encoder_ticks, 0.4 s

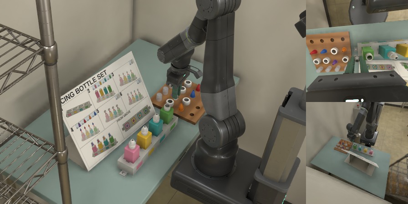R joints 23 22 117 -1 40 -22, 323 -186 155, 0 -1 -100, 1 100 -1, 15. Torso joints 487. Base. Camera -210 1024 1242, 35 -67 -65, -86 -51 6
2312,2303,3380,2038,2508,1800,15,487,0,0,2048

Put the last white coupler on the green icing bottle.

2218,2289,3400,2047,2502,1888,0,487,0,0,2048
